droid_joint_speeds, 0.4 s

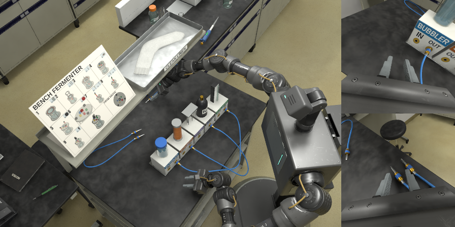R joints 58 57 -86 48 -13 19 -103, 672 -603 28, 74 19 -65, 24 -97 0, 38. L joints 53 19 -100 112 19 -76 -110, 513 -9 65, 75 -28 -60, -33 -94 3, 31. Torso joints 762. Base. Camera 538 645 1659, 1 -56 -83, -99 8 -7

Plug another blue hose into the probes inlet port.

[-0.04, -0.08, 0.00, -0.14, 0.04, 0.05, 0.00, 0.65, -0.01, 0.00, 0.01, -0.01, -0.01, 0.00, 0.00, 0.72, 0.000, 0.000, 0.000, 0.000]
